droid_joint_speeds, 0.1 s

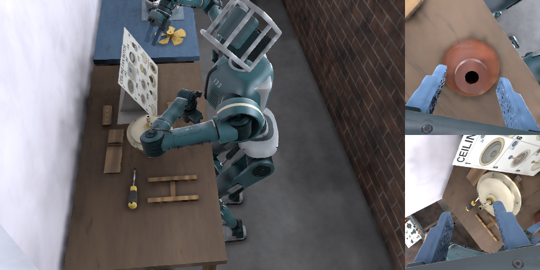R joints 101 79 -65 122 -64 73 -94, 396 -224 390, 41 58 -71, -42 -57 -71, 50. L joints 83 14 -102 128 -100 71 -21, 211 -25 80, -15 -15 -98, -70 71 0, 62. Torso joints 350. Base. Camera 221 1126 1371, -3 -64 -76, -100 1 3

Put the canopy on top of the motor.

[0.00, 0.00, 0.00, 0.00, 0.00, 0.00, 0.00, 0.55, -0.11, 0.00, -0.14, -0.07, -0.17, -0.07, -0.03, 0.44, 0.000, 0.000, 0.000, 0.00]
